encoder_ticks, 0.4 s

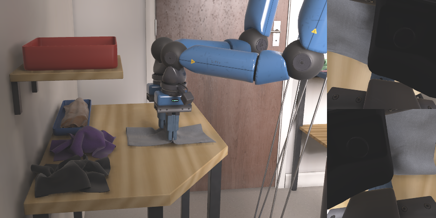R joints -18 6 91 3 -94 -77, 459 -84 27, 2 6 -100, 100 8 2, 3. L joints -27 8 88 2 -93 -58, 450 22 28, 3 -5 -100, -100 -9 -2, 2. Torso joints 765. Base. Camera 614 1100 402, -13 -96 -27, -99 13 0
1847,2113,3080,2080,974,1174,3,1745,2137,3051,2070,989,1385,2,765,0,0,2048

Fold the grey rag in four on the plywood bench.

1839,2089,3198,2068,929,1187,1,1733,2116,3163,2045,939,1383,0,766,0,0,2048
